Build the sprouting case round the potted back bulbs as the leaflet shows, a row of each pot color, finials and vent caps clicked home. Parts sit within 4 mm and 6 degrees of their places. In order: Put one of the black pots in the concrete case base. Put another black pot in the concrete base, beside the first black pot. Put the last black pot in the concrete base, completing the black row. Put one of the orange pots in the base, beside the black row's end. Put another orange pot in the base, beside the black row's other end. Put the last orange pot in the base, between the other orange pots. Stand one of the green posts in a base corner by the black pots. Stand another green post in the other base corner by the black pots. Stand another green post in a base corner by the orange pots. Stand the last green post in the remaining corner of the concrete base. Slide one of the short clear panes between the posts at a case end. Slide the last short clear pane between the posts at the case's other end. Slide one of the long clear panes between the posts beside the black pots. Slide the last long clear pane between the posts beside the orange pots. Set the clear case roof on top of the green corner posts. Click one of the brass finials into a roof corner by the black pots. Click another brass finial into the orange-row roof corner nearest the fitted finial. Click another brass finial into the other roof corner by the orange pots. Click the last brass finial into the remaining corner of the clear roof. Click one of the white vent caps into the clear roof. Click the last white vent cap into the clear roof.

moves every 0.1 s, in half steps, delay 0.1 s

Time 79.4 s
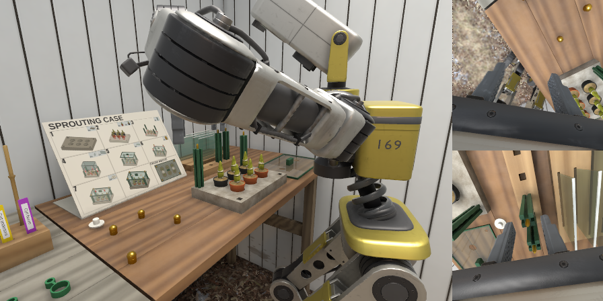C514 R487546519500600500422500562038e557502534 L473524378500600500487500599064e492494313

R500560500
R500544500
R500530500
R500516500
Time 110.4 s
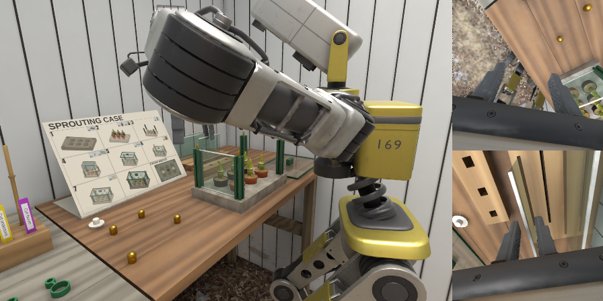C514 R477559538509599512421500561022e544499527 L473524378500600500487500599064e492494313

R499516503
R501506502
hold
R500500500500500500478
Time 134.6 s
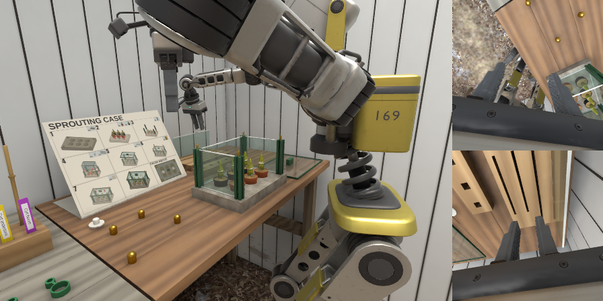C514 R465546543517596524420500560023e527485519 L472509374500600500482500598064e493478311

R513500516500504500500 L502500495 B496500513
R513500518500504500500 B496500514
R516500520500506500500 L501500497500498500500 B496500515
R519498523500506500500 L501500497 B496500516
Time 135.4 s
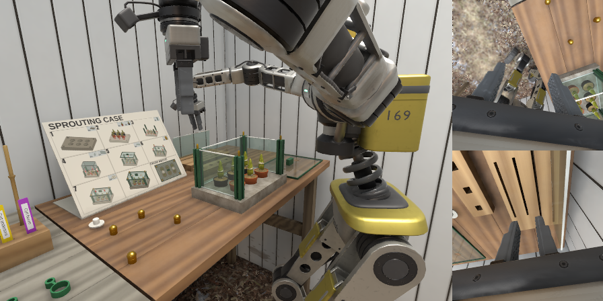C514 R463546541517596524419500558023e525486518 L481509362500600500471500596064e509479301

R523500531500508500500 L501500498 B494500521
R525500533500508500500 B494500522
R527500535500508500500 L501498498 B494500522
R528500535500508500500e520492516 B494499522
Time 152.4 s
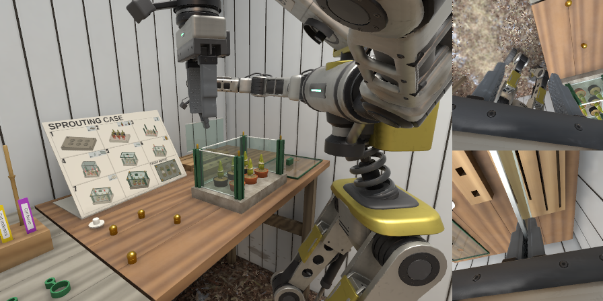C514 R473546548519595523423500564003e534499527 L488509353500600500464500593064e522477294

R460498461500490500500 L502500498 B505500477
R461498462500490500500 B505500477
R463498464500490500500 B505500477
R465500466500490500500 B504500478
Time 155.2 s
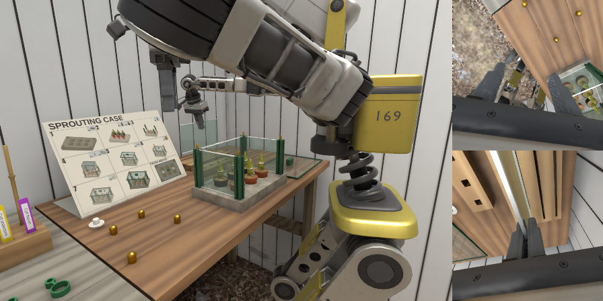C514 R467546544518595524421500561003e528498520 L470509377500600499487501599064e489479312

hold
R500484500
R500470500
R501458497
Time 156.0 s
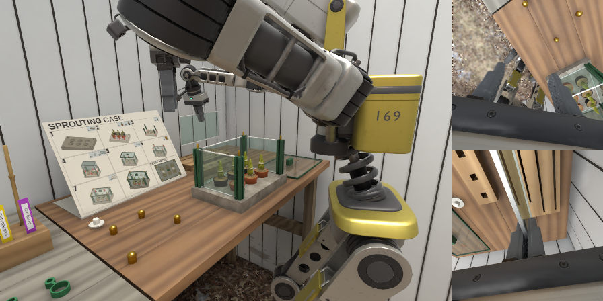C514 R469535541518595524421500561003e530493521 L470509377500600499486501599064e489479312

R560442405e551430518
R563446397e549428508
R565448397e542422495
R566454394e539420485
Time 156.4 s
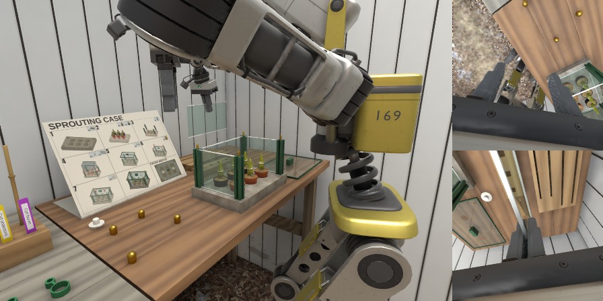C514 R480523522517595524420499560003e540479525 L470509377500600499486501599064e489479312

R565458392e536420476
R567466391e527436476
R569470391e517454480
R568478389e507464480
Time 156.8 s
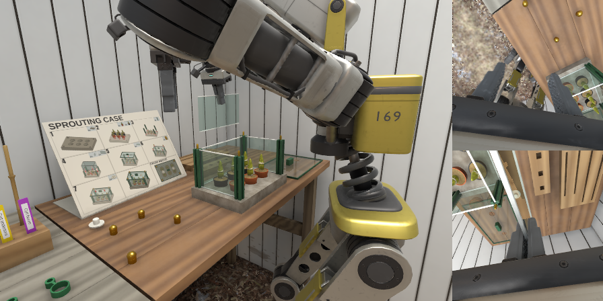C514 R494514499517595524420499561003e548464521 L470509376500600499486501599064e489479312

R567484387e500466474
R567490387e495464467
R569496386e490462461
R569504386e484460452
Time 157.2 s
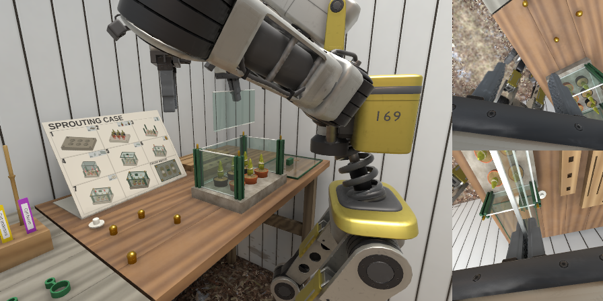C514 R509510476518595524420499561003e548456515 L470509377500600499486501599064e489479312

R566510389e481460445
R559516403
R548522423
R529526455
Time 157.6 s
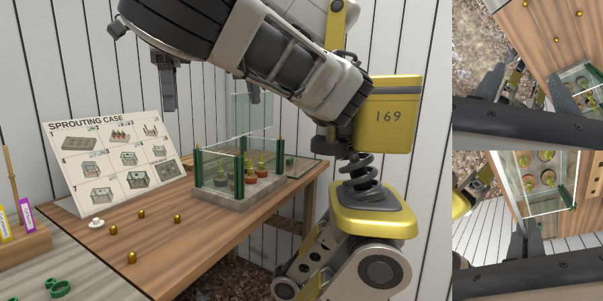C514 R524513452518595525420499561003e543447502 L470509376500600499486501599064e489479312

R513524479
R503514492
hold
hold
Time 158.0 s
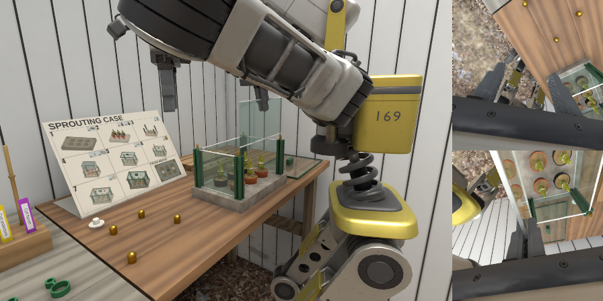C514 R526517447518595524421500561003e541447500 L470509377500600499486501599064e489479312

hold
R498502501
R499504503
R501506502
R501506502
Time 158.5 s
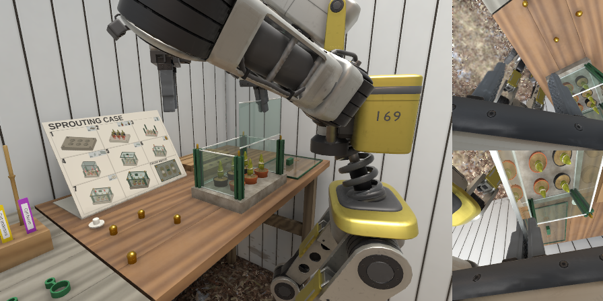C514 R526517448518595524421500561003e541447500 L470509377500600499486501599064e489479312

R501508502
R500510500
R500510500
R500510500
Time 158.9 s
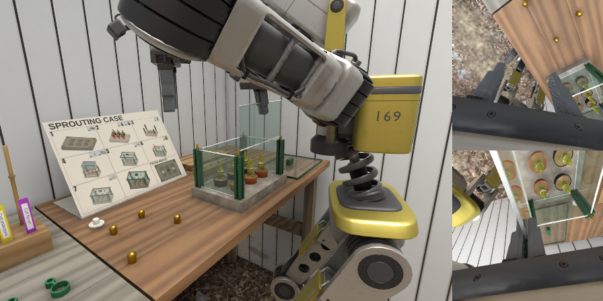C514 R526519448518595524421500561003e541448500 L470509377500600499486501599064e489479312

R500510500
R500510500
R500510500
R500510500
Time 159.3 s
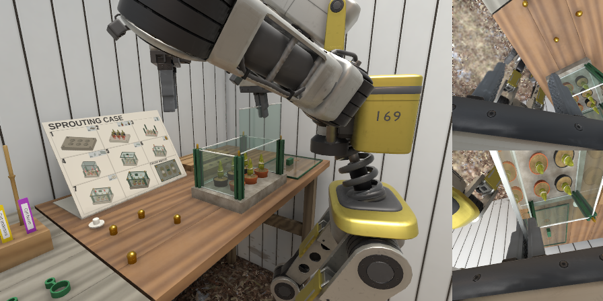C514 R526522448518595524421500561003e540448500 L470509377500600499486501599064e489479312

R500508500
R500506500
hold
hold
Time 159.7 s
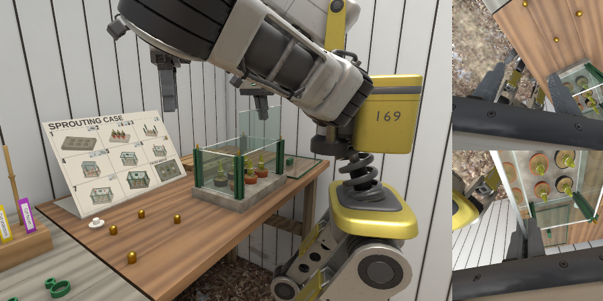C514 R526524448518595524421500561003e539449500 L470509377500600499486501599064e489479312

R500500500
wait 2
R500512500
R499528498e490502496
R499548498e481506491
R500560500e474514489
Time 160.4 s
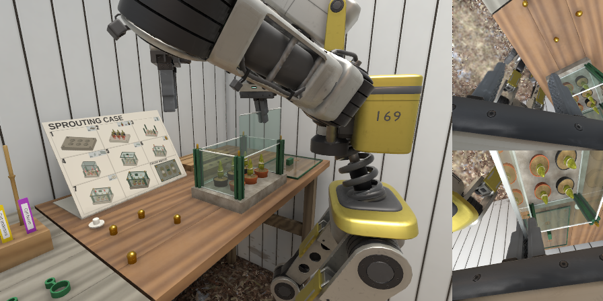C514 R526527448518595524421500561003e537449499 L470509377500600499486501599064e489479312

R500568500e467518490
R500568500
R500568500
R500566500
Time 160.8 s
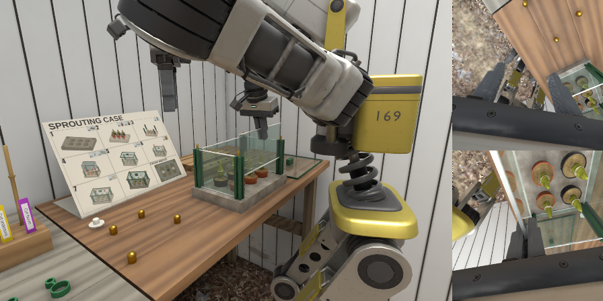C514 R526541448518595524421500561003e530453496 L470509377500600499486501599064e489479312

R500552500
R500536500
R500524500
R500516500
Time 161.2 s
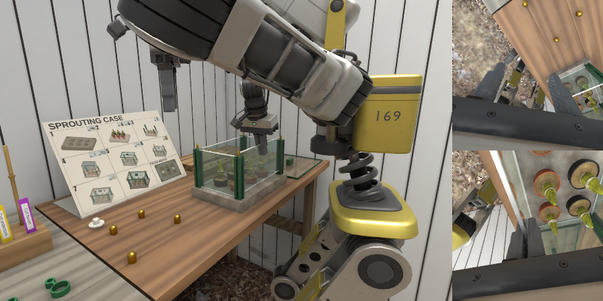C514 R526552448518595524421500561003e524458493 L470509377500600499486501599064e489479312

R500508500
hold
hold
R500500500500500500511
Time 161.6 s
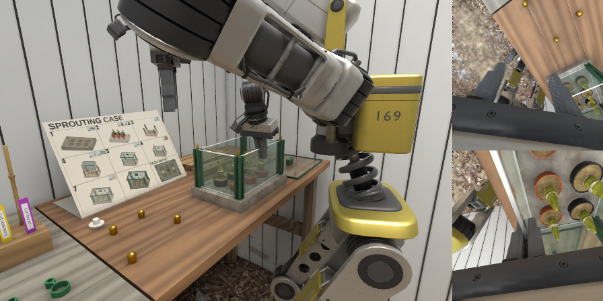C514 R526555448518596523421500561003e523459493 L470509377500600499486501599064e489479312

hold
hold
hold
R500498500
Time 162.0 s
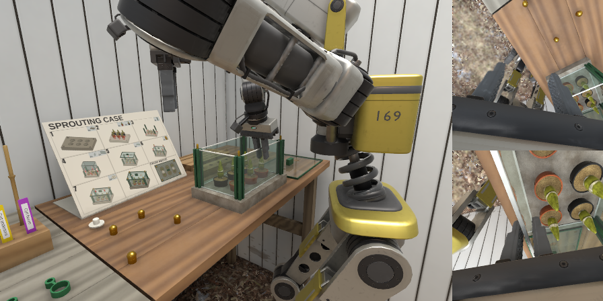C514 R526555448518596523421500561014e523459493 L470509377500600499486501599064e489479312

R499484498
R498468494
R495452493e525476507
R494442496e531472511
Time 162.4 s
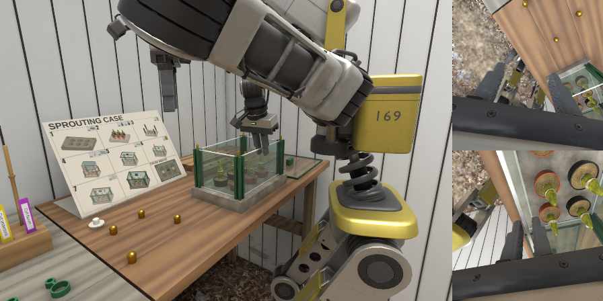C514 R526550447518596523421500561014e524458493 L470509377500600499486501599064e489479312

R496442510498500501500
R500452530496500502500
R502466566495500504500
R501480600493500505500
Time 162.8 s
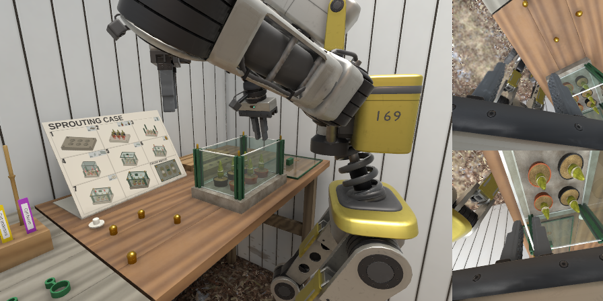C514 R525539451517596521421500561014e533453499 L470509376500600500486500599064e489479312

R501498621493500505500e607542613
R503510629493500505500e616560605
R503518629495500504500
R503524629496500506500e618610583
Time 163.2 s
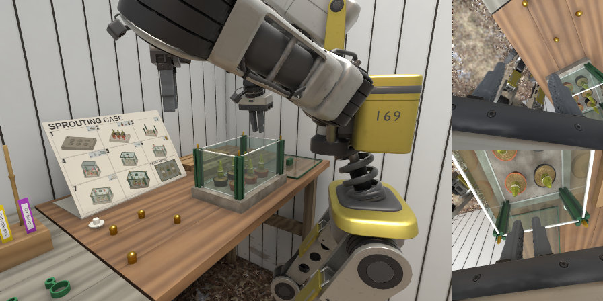C514 R526538477513598516421501561014e555462523 L470509377500600500486500599064e489479312

R509528629496500506500e621634566
R517534627494500507506
R532540621494500507500
R547546611493500505508
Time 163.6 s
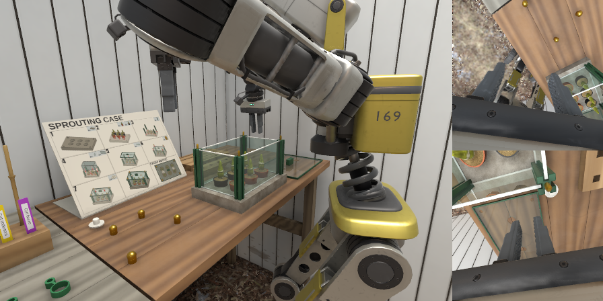C514 R528545504508599510421500561020e581488537 L470509377500600500486500599064e489479312

R569554590493500505500e627610466
R590560568493500505509e632590442
R607562542496500506500e640560419
R612562522498500505507
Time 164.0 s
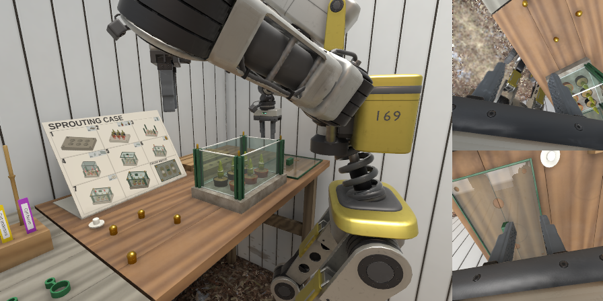C514 R544556521504600503421501561036e609511530 L470509377500600500486500599064e489479312

R604562510497500503500
R589562506495500504500
R560552503e553514430
R531536502
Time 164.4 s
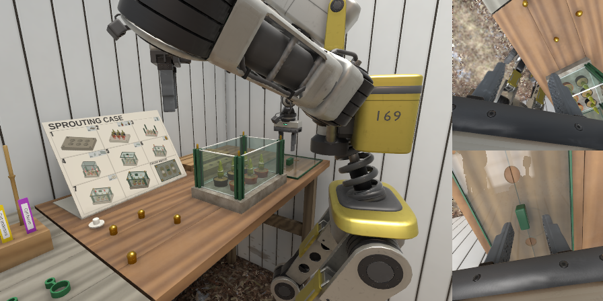C514 R565570523500600500421500561043e634518509 L470509377500600500486501599064e489479312

R510520502500500500500
hold
hold
hold
R500510500
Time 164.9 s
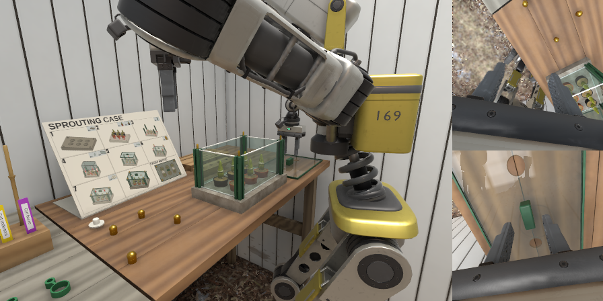C514 R567573523500600500421499561043e637519504 L470509377500600499486501599064e489479312

R500524500
R500538500
R500544500
R500538500e498486510
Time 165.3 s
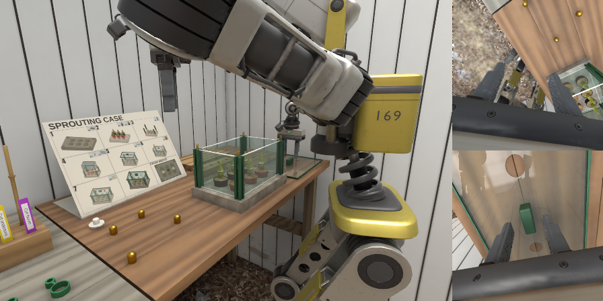C514 R567578523500600500421500561043e637519504 L470509377500600499486501599064e489479312

R500528500e495482513
R500514500
R500504500
hold
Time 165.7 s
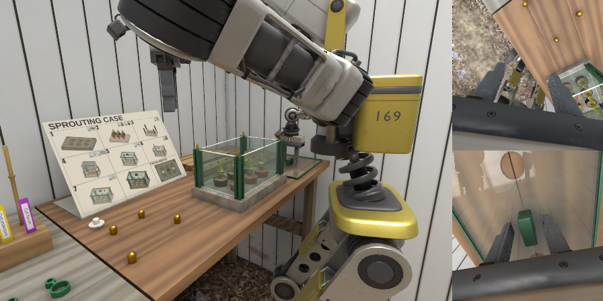C514 R567584523500600500421500561043e636516506 L470509377500600499486501599064e489479312

R500500500499500498466
hold
hold
hold
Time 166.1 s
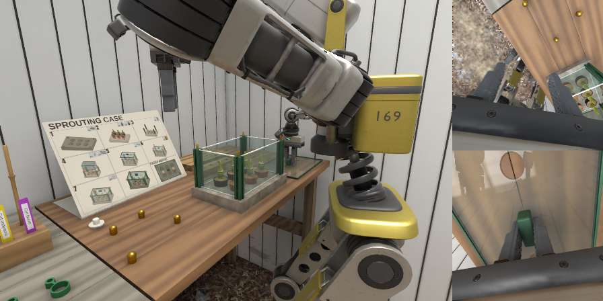C514 R567584523501600500421500561017e636516507 L470509377500600499486501599064e489479312

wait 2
R500486500
R499468498
R499442498e508496492
R499418498e506498493
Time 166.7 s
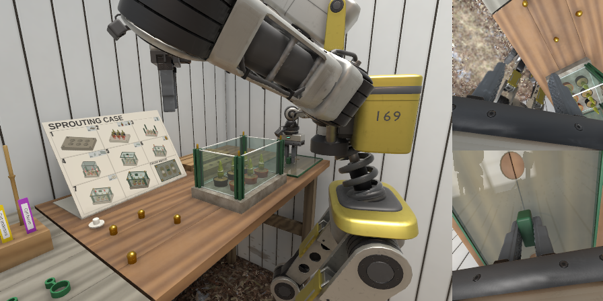C514 R567581523500600500421500561018e636516506 L470509377500600499486501599064e489479312

R493394494e500494504
R490378491e495468519
R485374485e491442530
R478376474e480426535 Le500500500
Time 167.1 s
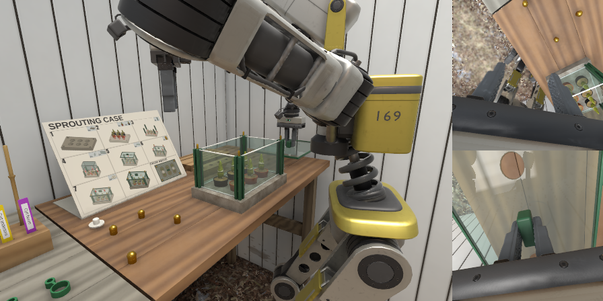C514 R566560522500600500421500561018e636513507 L470509377500600499486501599064e489479312

R468380466e470422541 Le500498500
R457388455e457426548
R445404441e432440561
R435424428
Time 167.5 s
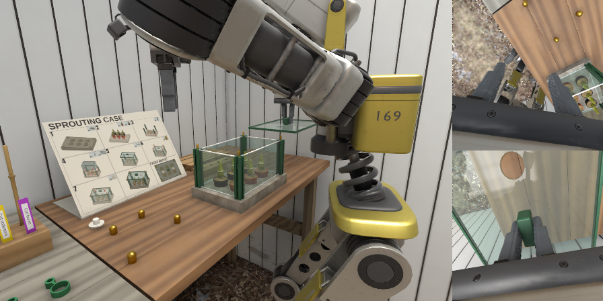C514 R560535515500600500421500561018e630497516 L470509377500600499486501599064e489479312

R430450421
R428472422
R426488418e318538562
R422500413e309526537 Le500496500
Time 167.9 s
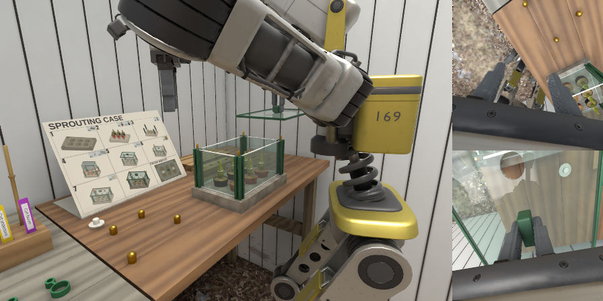C514 R546523499501600501421500561018e602497533 L470509377500600499486501599064e489479312

R418508409499498503500e319504509 Le500502500
R416516405e340480487
R416522403e362458472
R416526405e371460457
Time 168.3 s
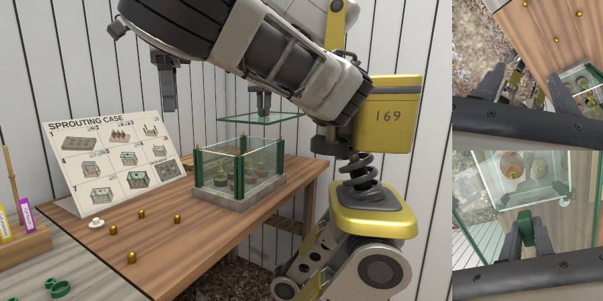C514 R527526478500600501420500561018e557496535 L470509377500600499486501599064e489479312

R422530413498500501500e384482451
R434534426e406498453
R453534446
R475530472
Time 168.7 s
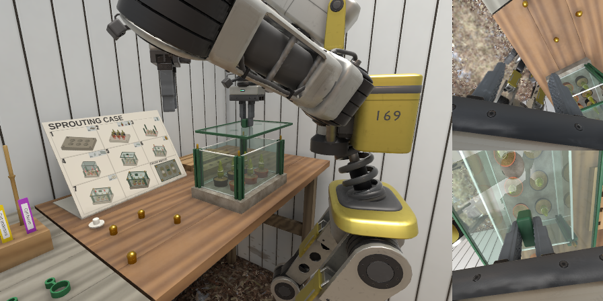C514 R513532462500600501421500561018e539494527 L470509377500600499486501599064e489479312

R490520491
R497508499
hold
hold
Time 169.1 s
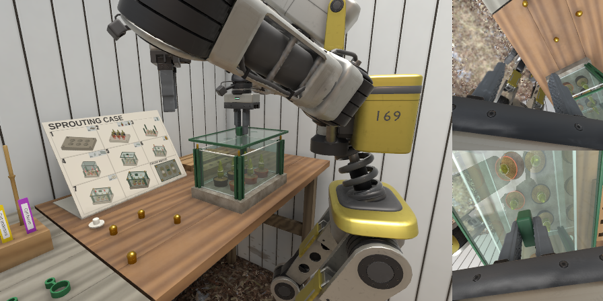C514 R510537458500600500421500561018e535496525 L470509377500600499486501599064e489479312

R498500501
R498502501
R498504501501500497500
R500506500
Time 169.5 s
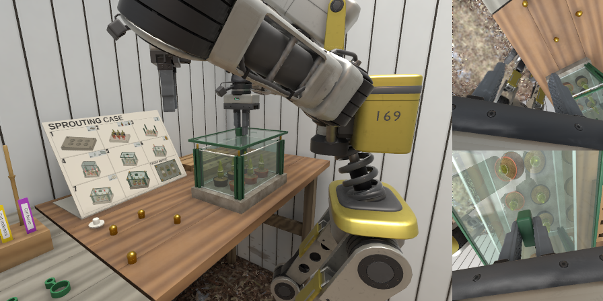C514 R509538458500600500421500561018e535496525 L470509377500600499486501599064e489479312

R500508500500500500500
R500510500
R500510500
R500508500
